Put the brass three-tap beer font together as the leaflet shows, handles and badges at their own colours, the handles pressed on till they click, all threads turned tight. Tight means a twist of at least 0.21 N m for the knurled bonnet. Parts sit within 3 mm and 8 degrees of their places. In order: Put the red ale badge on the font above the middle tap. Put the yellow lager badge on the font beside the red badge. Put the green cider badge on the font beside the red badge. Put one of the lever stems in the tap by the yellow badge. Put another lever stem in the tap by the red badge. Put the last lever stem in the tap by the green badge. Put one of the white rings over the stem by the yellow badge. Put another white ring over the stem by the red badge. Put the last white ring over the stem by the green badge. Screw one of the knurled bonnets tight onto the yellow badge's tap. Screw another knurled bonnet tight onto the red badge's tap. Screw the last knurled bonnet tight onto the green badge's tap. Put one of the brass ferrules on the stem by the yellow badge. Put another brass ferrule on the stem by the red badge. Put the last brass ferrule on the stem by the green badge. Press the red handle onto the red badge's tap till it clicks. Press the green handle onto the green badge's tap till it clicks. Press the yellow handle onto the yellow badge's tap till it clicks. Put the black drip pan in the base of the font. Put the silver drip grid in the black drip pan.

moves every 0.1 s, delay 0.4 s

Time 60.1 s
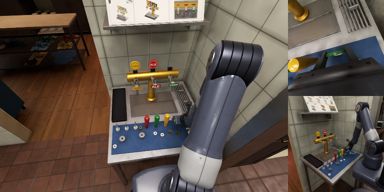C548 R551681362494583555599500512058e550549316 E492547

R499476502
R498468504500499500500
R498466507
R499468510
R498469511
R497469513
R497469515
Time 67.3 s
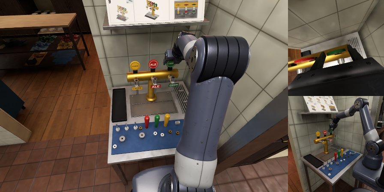C548 R537617422492584554599501514069e536543309 E492547

R480515454497495499500
R475517459496494498500
R470520464496493498500
R465523470495493498500
R463524473495493498500
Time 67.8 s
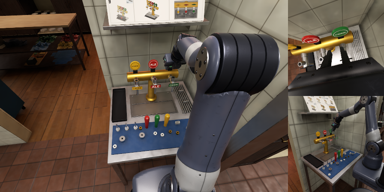C548 R532616403490586551598500519024e534535294 E492547

R462525475495492498500
R462524475494492498500
R461525475494492498500
R461525475495492498500
R461525474495491498500
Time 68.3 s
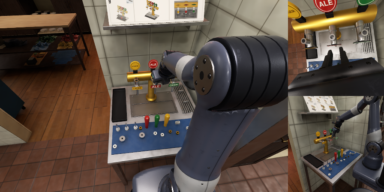C548 R515628384488590543595498531024e530533286 E492547

R462524475495492498500
R461525475495492498500
R461524475495492498500
R461524474494492499500
R462525474494492499500
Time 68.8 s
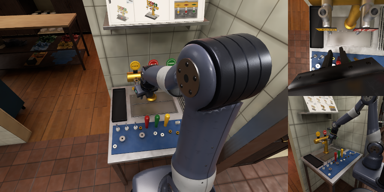C548 R495641370487594532589497545024e524534289 E492547

R462525475495492498500
R462524476496492498500
R467523479496493499500
R474523483496494499500
R485518490
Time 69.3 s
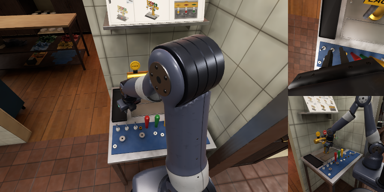C548 R474655356487597521581498558024e513538295 E492547

R494511496499499500500
R499505499
hold
R501500500
hold
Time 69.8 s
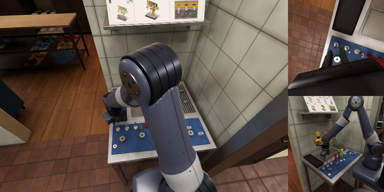C548 R458667346489598513574500567024e501544300 E492547

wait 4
R501499500
hold
hold
R502504501
R501510501
R500517502
